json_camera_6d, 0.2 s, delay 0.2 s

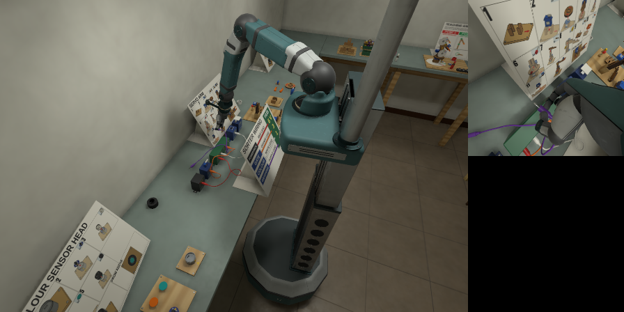R -91 -139 1426, -26 93 24, 14 -21 97, 0, tips 19 35 106, 20 55 108, 6 45 61. Base. Camera 1043, 0 -72 -70
{"arm": {"position": [-0.091, -0.139, 1.426], "rotation": [-0.955, -0.286, 0.074, 0.138, -0.212, 0.967], "gripper": 0.000, "thumb": [0.019, 0.035, 0.106], "index": [0.020, 0.055, 0.108], "middle": [0.006, 0.045, 0.061]}, "base": [0.000, 0.000, 0.000]}

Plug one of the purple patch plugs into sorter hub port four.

{"arm": {"position": [-0.014, -0.088, 1.472], "rotation": [-0.912, -0.375, 0.167, 0.252, -0.188, 0.949], "gripper": 0.000, "thumb": [0.021, 0.048, 0.099], "index": [0.021, 0.042, 0.100], "middle": [0.006, 0.045, 0.062]}, "base": [0.000, 0.000, 0.000]}
